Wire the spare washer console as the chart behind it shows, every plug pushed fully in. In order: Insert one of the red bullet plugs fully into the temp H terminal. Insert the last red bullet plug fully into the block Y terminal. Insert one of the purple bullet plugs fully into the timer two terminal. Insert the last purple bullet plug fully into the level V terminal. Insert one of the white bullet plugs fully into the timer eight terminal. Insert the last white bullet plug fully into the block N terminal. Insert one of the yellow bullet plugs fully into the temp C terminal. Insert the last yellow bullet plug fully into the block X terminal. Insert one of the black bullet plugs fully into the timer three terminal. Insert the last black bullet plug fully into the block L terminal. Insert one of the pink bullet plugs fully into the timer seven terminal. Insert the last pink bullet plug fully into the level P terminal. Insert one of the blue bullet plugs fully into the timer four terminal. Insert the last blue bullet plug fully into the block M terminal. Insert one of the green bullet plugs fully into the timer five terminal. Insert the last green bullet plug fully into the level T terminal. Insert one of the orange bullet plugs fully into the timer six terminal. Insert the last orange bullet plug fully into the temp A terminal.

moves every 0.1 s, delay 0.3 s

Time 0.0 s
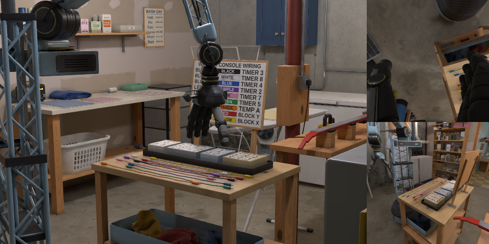C509 R520590709500600500454500589152t500408676i530590678m500590678r470590678e477413709

hold
Ri500503499r500503499
Ri500513494r500513494
Ri500520490r500520490
Ri500528482r500528482
Ri500522485r500522485
Ri500515489r500515489
Ri500508494r500508494
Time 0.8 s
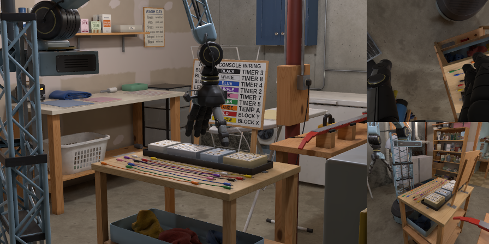C509 R520590709500600500454500589152t500408676i530605672m500590678r470605672e477413709

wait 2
R500499500t500504500m500497500
R500498500t500507500m500493500
Rt500510500m500490500
Rt500511500m500489500
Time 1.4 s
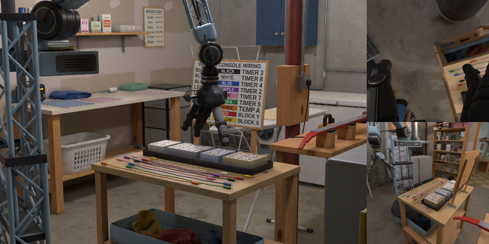C509 R520590709500600500454500589152t500407676i530625657m500590678r470625657e477413709

Rt500510499m500490499
Rt500508499m500490499
Rt500506499m500490499
Rt500506500m500489500
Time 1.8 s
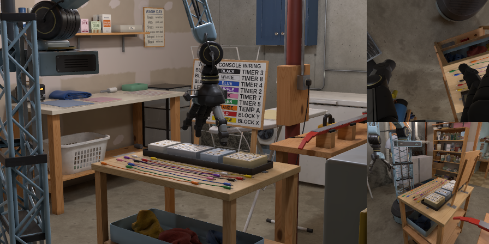C509 R520590709500600500454500589142t500416676i530625657m500581679r470625657e477413709

Rt500507500m500489500
Rt500508500m500488500 B506500500
Rt500508500m500488500 B520500500
Rt500509500m500488500 B535500500
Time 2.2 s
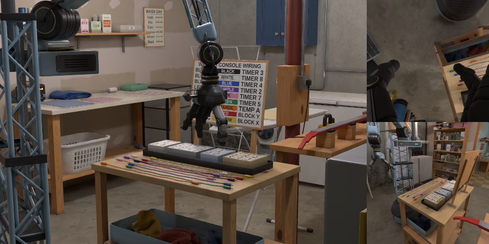C509 R520590709500600500454500589117t500426676i530625657m500567678r470625657e477413709

Rt500509500m500488498 B543500500
Rt500509500m500488492 B539500501
Rt500509500m500489487 B525500501
Rt500509500m500489485
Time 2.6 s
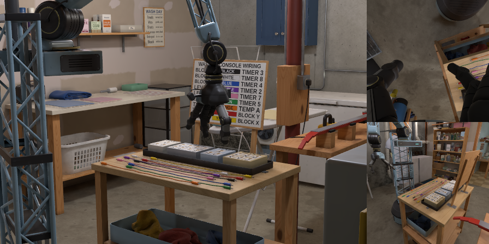C509 R525590712501600500454500589095t500434676i530625657m500553678r470625657e483413712

Rt500509500m500490490
Rt500510497m500490495
Rt500511491m500490498
Rt500512487m500494499
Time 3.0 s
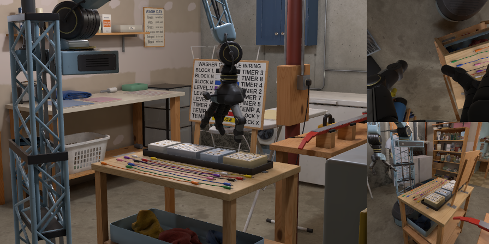C509 R536590718500600500454500589070t500444676i530625657m500537665r470625657e493413717

Rt500511484m500494499
Rt500510489m500495500
Rt500508494m500495500
Rt500507498m500497500
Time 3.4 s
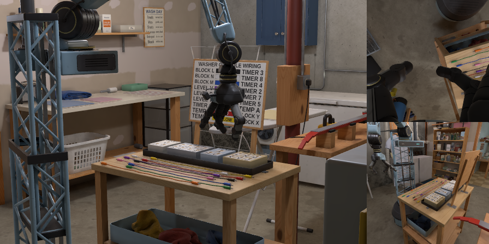C509 R536590717500600500454500589045t500457669i530625657m500526660r470625657e493413717

Rt500506500
Rt500505501
Rt500506501
hold
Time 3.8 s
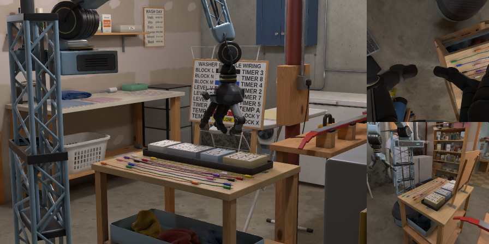C509 R536590717500600500454500589029t500468657i530625657m500521660r470625657e493413717

Rt500501500m500499500
R500499500t500504497i500497502m500491496r500497502
Rt500501500i500499500m500500501r500499500e496501500
Rt500501500i500501499m500502501r500501499e494502500
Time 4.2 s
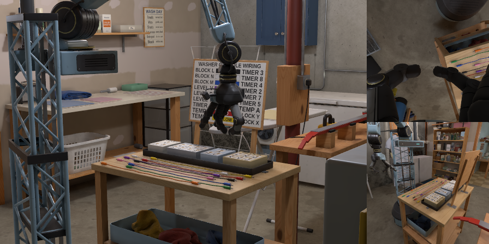C509 R536590717500600500454500589023t500474658i530625657m500521660r470625657e493413717

Rt500501501e492503500
Re491503500
Re489504500
Re488505500
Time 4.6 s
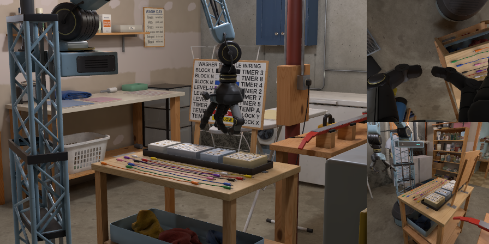C509 R536590717500600500454500589019t500476657i530623658m500518660r470623658e491414717

Re487505500
Re486506500
R500499500e485507500
Re484507500
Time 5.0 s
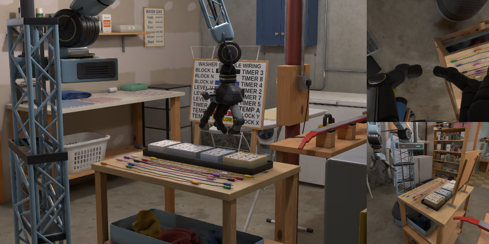C509 R536590717500600500454500589020t500477658i530625656m500521660r470625656e488415717

Re484508500
Re484509501
Re484509501
Re484509502
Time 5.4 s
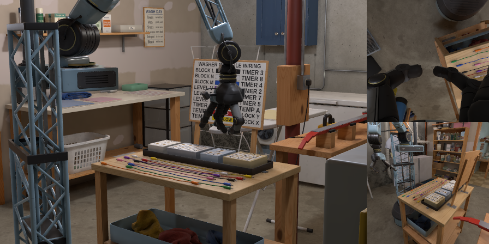C509 R536590717500600500454500589020t500477658i530625656m500521660r470625656e482418717

Re485510502
Re485510502
Re485510502
Re485511502
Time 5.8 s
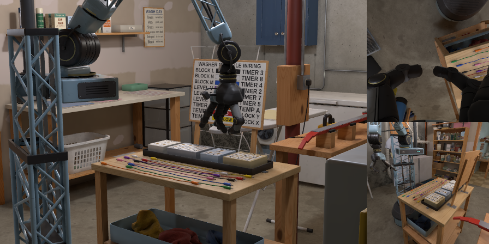C509 R536590717501600500454500589020t500477658i530625656m500521660r470625656e475421718

R499501500e485512502
Re485512503
Re487511503
Re490509503
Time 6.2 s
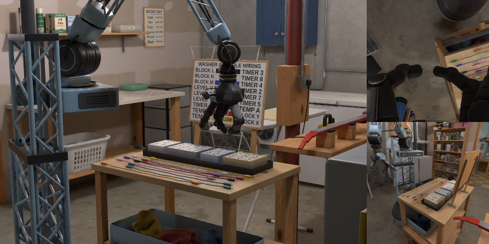C509 R536590717500600500454500589020t500477658i530625656m500521660r470625656e469425719

Re493507502
Re495506501
R501501500
Re498503500
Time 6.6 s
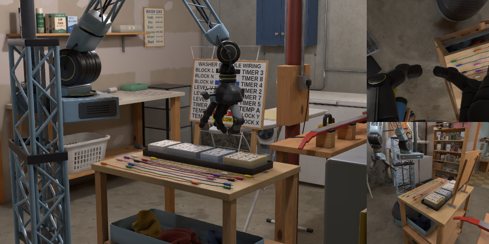C509 R535590717500600500454500589020t500477658i530625656m500521660r470625656e464429720

R500501500
hold
hold
hold
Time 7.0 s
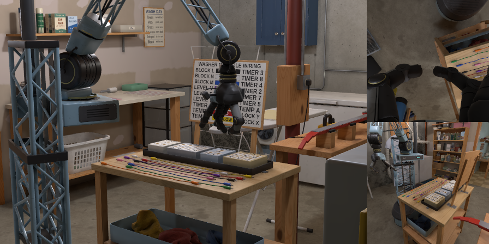C509 R536590717500600500454500589020t500477658i530625656m500521660r470625656e462431721

hold
B500500504
B500500514
B500500528
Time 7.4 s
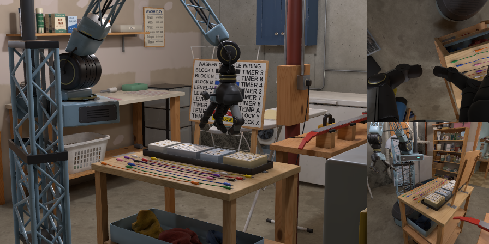C509 R536590717500600500454500589020t500477658i530625656m500521660r470625656e462431721

R500500502 B500500542
B500500555
R500500502 B500500565
B500500571
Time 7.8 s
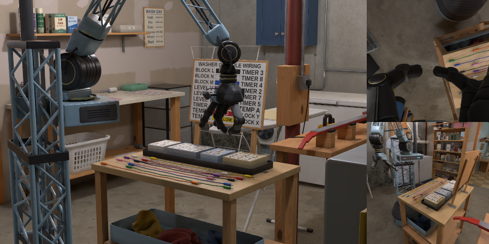C509 R536590722500600500451500587020t500477658i530625656m500521660r470625656e463431723

R500500501 B500500575
B500500576
B500500574
B500500568
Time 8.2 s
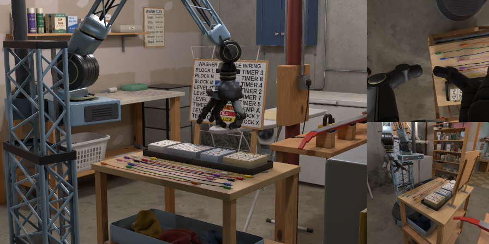C509 R538590748500600500437500577020t500477658i530625656m500521660r470625656e465431736

B500500560
B500500549
R500500499 B500500536
B500500522
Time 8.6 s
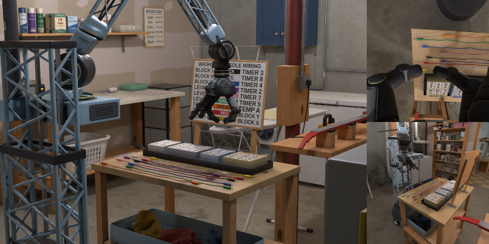C509 R533590779500600500422500563020t500477658i530625656m500521660r470625656e464431752

R501500498
R501500498
hold
hold
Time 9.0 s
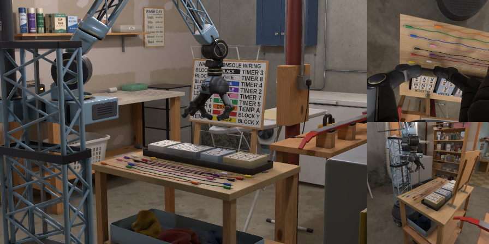C509 R528590794500600500416500554020t500477658i530625656m500521660r470625656e463431761

hold
hold
hold
R500500499
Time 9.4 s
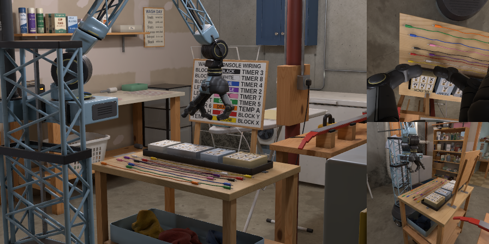C509 R529590794500600500416500554020t500477658i530625656m500521660r470625656e463431761

R501501499
R501502499499501499500
R501503499
R501503499499501498500
R502503497
R503503497499501498500
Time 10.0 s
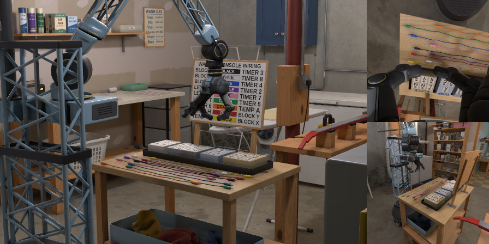C509 R529590794501600500416501554020t500477658i530625656m500521660r470625656e463432761

R503504498498501498500
R503504498498501498500
R503505498498501498500
R504505496498501497500
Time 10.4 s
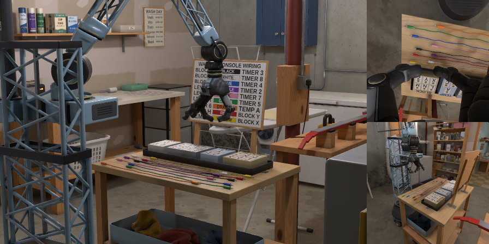C509 R530592793503600499417503555020t500477658i530625656m500521660r470625656e463432762

R504505497498502497500
R503505497498502496500
R504505497499501496500
R504506497499501496500
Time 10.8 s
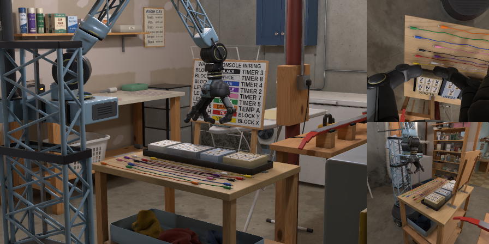C509 R531594792506600496418507556020t500477658i530625656m500521660r470625656e464432765

R505506496498502496500
R505506497498502496500
R506505497498501496500
R506505496498501495500
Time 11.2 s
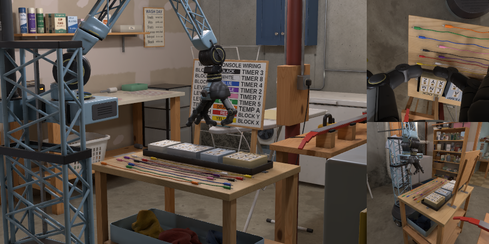C509 R533596790511599494419512558020t500477658i530625656m500521660r470625656e464433768

R505505497498502495500
R505505498499502495500
R505505498499501495500
R506505497499501495500
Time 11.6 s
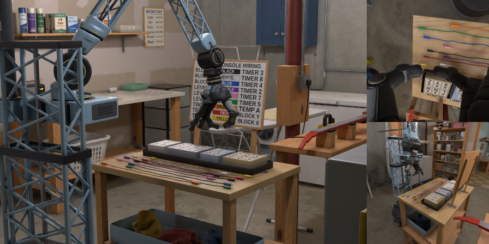C509 R536598789516598491421518559020t500477658i530625656m500521660r470625656e464434773

R506504499499501495500
R506503500500501494500
R505502500500501494500
R505502500500501494500e496502517
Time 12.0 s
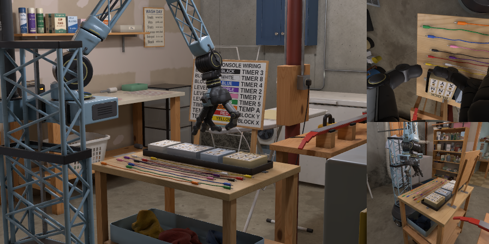C509 R538600788522597489424524561020t500477658i530625656m500521660r470625656e464435778

R504502501500500495500
R504502502501500495500
R504501502501500495500
R504500503501500495500
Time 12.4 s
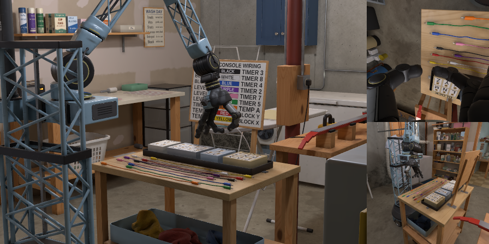C509 R540601788529595489427530562020t500477658i530625656m500521660r470625656e463435785

R504499503501500495500
R503499503502500495500
R502498504502500495500
R501498504503500495500
